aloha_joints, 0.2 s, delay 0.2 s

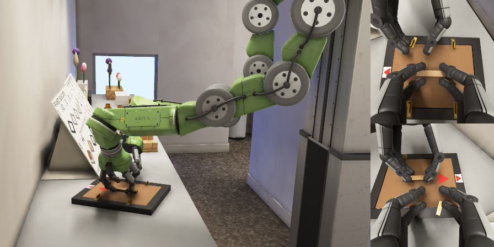R joints 18 -3 24 73 77 -110 40, 512 -167 44, 25 62 -75, 93 -37 1, 26, tips 19 -21 146, 18 21 147, -18 27 147, -18 -21 146. L joints -20 17 38 28 61 -102 27, 506 -94 41, -18 -45 -87, -93 37 0, 26, tips 18 21 146, 18 -21 146, -18 -21 146, -18 22 146. Torso joints 772. Base. Camera 489 1090 510, -14 -96 -23, -99 13 4
[-0.357, 0.295, 0.670, 0.485, 1.068, -1.781, 0.478, 0.21, 0.018, 0.021, 0.146, 0.018, -0.021, 0.146, -0.018, -0.021, 0.146, -0.018, 0.022, 0.146, 0.322, -0.052, 0.415, 1.276, 1.348, -1.922, 0.706, 0.21, 0.019, -0.021, 0.146, 0.018, 0.021, 0.147, -0.018, 0.027, 0.147, -0.018, -0.021, 0.146, 0.772, 0.000, 0.000, 0.000]

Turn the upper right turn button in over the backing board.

[-0.353, 0.311, 0.619, 0.477, 1.063, -1.738, 0.425, 0.20, 0.018, 0.021, 0.146, 0.018, -0.021, 0.146, -0.018, -0.030, 0.149, -0.018, 0.016, 0.148, 0.313, -0.090, 0.424, 1.304, 1.356, -1.925, 0.718, 0.20, 0.019, -0.021, 0.146, 0.018, 0.021, 0.147, -0.018, 0.013, 0.145, -0.018, -0.021, 0.146, 0.771, 0.000, 0.000, -0.001]
